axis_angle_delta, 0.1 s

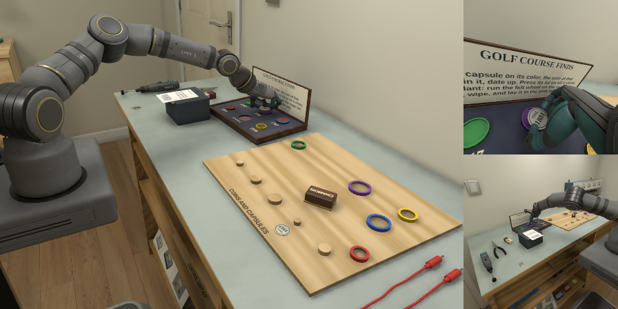R 684 159 34, 26 34 -90, 79 -61 0, 20, tips 14 16 91, 14 61 92, 5 37 56. Base. Camera 145 -716 456, 37 78 -50, 90 -43 0

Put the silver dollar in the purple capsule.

position: 0.5 0.6 -0.8; gripper: 1.7; thumb: 0.0 0.1 -0.1; index: 0.0 -0.3 -0.1; middle: 0.0 0.0 0.0
base: 0.0 0.0 0.0
